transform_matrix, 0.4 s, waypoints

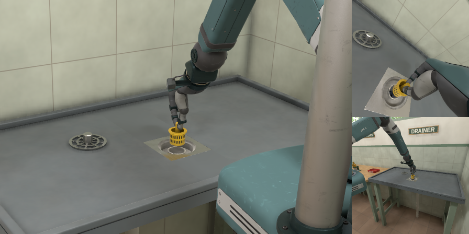R 686 -12 912, 0 0 -100, 100 -5 0, 1, tips 15 35 123, 16 57 124, 6 45 63. Base. Camera -514 585 1473, 83 -41 -38, -42 -90 4
matrix: 0.045 0.999 -0.003 0.686 0.999 -0.045 0.001 -0.012 0.001 -0.003 -1.000 0.912; gripper: 0.001; thumb: 0.015 0.035 0.123; index: 0.016 0.057 0.124; middle: 0.006 0.045 0.063
base: 0.000 0.000 0.000

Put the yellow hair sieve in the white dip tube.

matrix: 0.044 0.999 0.000 0.686 0.999 -0.044 0.003 -0.012 0.003 0.000 -1.000 0.908; gripper: 0.000; thumb: 0.016 0.044 0.120; index: 0.017 0.049 0.121; middle: 0.006 0.044 0.063
